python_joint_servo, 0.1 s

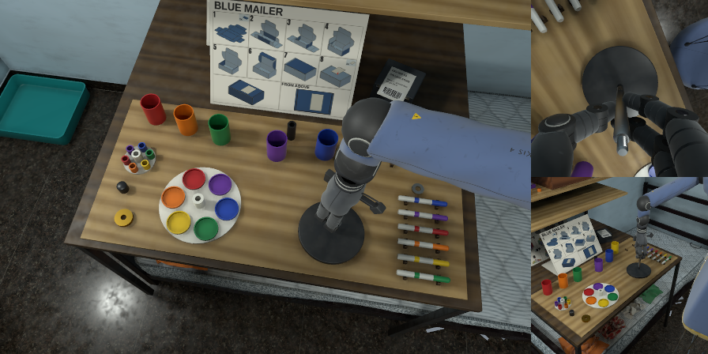R joints 107 58 -120 123 -71 -1 13, 611 -358 914, 0 1 -100, -76 65 0, 0, tips 0 -13 176, 15 13 178, -15 -1 173. Torso joints 729. Base. Camera 268 -207 1797, 44 1 -90, 0 -100 -1
arm.servo_j([1.863, 1.017, -2.100, 2.139, -1.248, -0.024, 0.219])
arm.gripper.move(0.000)
arm.move_thumb(0.000, -0.013, 0.176)
arm.move_index(0.015, 0.013, 0.178)
arm.move_middle(-0.015, -0.001, 0.173)
torso.move(0.729)
base.move(0.000, 0.000, 0.000)

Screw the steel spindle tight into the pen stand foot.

arm.servo_j([1.846, 1.021, -2.076, 2.139, -1.262, -0.028, 0.489])
arm.move_thumb(0.000, 0.006, 0.167)
arm.move_index(0.015, -0.006, 0.170)
arm.move_middle(-0.015, -0.005, 0.171)
